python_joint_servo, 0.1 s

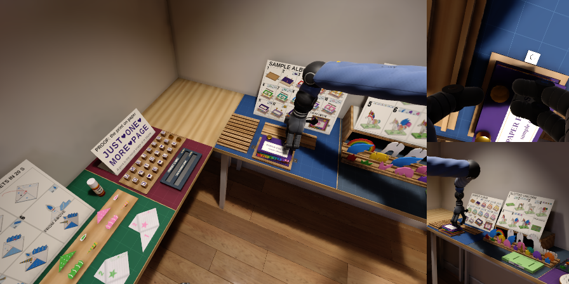R joints 87 41 -107 88 -71 -3 -37, 816 -298 843, 0 0 -100, -100 9 0, 34, tips 0 -29 158, 15 27 160, -15 27 160. Torso joints 777. Base. Camera 136 0 1590, 66 6 -75, 9 -100 0
arm.servo_j([1.512, 0.709, -1.861, 1.544, -1.237, -0.044, -0.644])
arm.gripper.move(0.034)
arm.move_thumb(0.000, -0.029, 0.158)
arm.move_index(0.015, 0.027, 0.160)
arm.move_middle(-0.015, 0.027, 0.160)
torso.move(0.777)
base.move(0.000, 0.000, 0.000)

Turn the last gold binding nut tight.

arm.servo_j([1.544, 0.702, -1.915, 1.552, -1.206, -0.019, -1.048])
arm.move_middle(-0.015, 0.028, 0.160)
